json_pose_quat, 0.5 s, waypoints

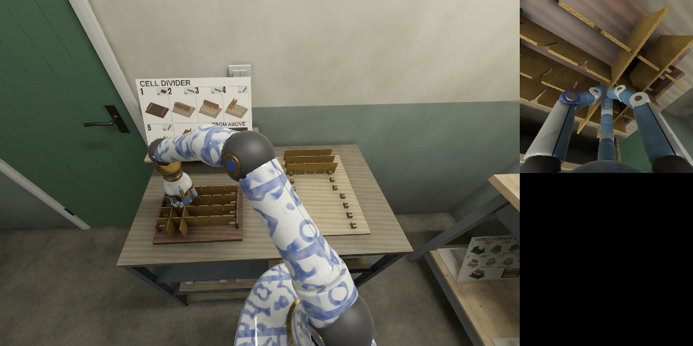R 462 400 91, 1 2 -100, 0 100 2, 0, tips 0 -8 146, 5 4 146, -5 4 145. Base. Head -3 49. Camera 18 147 741, 66 -3 -75, -5 -100 0
{"arm": {"position": [0.462, 0.400, 0.091], "rotation": [0.004, 0.001, 1.000, 0.009], "gripper": 0.000, "thumb": [0.000, -0.008, 0.146], "index": [0.005, 0.004, 0.146], "middle": [-0.005, 0.004, 0.145]}, "base": [0.000, 0.000, 0.000], "head": [-0.051, 0.850]}

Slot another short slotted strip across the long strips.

{"arm": {"position": [0.463, 0.400, 0.094], "thumb": [0.000, -0.009, 0.146], "index": [0.005, 0.005, 0.146], "middle": [-0.006, 0.005, 0.146]}}
